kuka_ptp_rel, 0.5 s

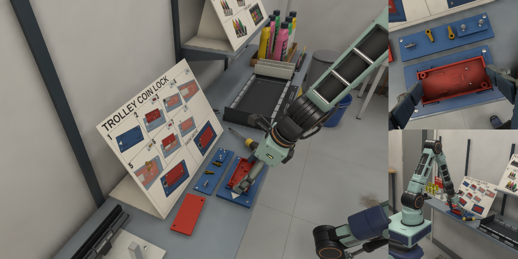R joints 4 25 -2 127 124 -6 69, 517 -82 28, 40 -15 -90, -34 -94 0, 119. Torso joints 305. Camera 585 472 615, 11 -78 -61, -99 -12 -3

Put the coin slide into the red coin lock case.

PTP_REL {A1 0.17, A2 0.00, A3 0.21, A4 -0.03, A5 0.09, A6 -0.08, A7 -0.12}
GRIP(129.9)
